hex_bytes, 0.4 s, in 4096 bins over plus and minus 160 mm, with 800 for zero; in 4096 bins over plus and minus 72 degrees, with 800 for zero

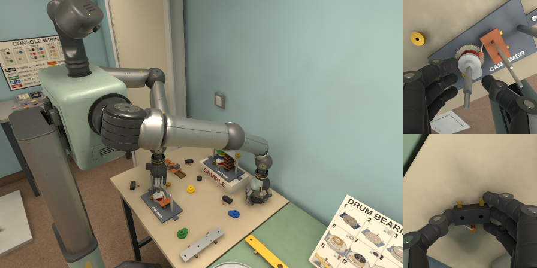R 275 920 876, 0 100 -1, -100 0 9, 45, tips 0 -30 144, 23 26 146, 0 33 147, -23 26 146. L -198 835 883, -7 100 2, 2 2 -100, 32, tips 0 26 145, 23 -24 146, 0 -24 146, -23 -24 147. Base. Camera 939, 0 53 85, 100 0 0

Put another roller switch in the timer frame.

883AE16587FF7FF782C3D8007F480780080181080082280F8008128017D07D84B37FE8007EB83C8008B980180074E80180074C80180074D801800800800
